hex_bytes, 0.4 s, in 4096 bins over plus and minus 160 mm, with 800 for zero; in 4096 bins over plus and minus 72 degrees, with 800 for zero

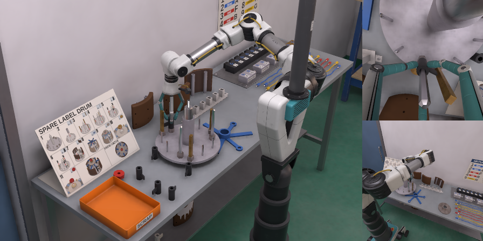R -35 1354 2016, -1 100 -1, -84 -1 -54, 24, tips 0 -18 199, 15 9 200, -16 10 199. Base. Camera 1463, 0 56 83, 100 -1 0

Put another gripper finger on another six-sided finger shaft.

80580B5B9800800800BB780076C80088F85180478F841801800800800
